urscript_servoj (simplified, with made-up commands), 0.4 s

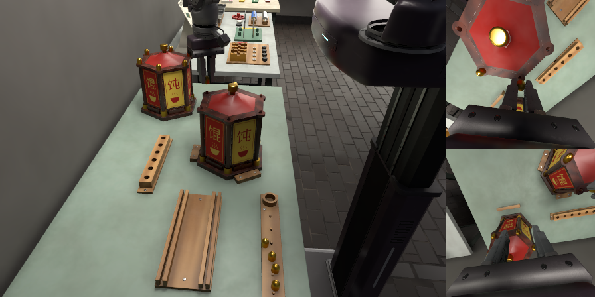R joints 21 33 34 79 0 33 -19, 462 -346 325, 1 -1 -100, 3 100 0, 49. L joints -43 54 31 55 0 40 -19, 418 -148 253, 0 0 -100, 88 47 0, 17. Torso joints 986. Base. Camera 324 734 646, 4 -80 -59, -100 -6 1
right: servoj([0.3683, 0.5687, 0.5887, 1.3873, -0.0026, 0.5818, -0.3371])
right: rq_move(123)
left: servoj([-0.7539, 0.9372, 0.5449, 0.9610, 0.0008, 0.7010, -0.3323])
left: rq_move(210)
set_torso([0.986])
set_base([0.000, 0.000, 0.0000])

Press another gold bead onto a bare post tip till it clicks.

right: servoj([0.3681, 0.5683, 0.5885, 1.3877, -0.0018, 0.5826, -0.3375])
left: servoj([-0.7622, 1.0057, 0.5158, 0.9024, 0.0079, 0.7094, -0.3251])
left: rq_move(255)
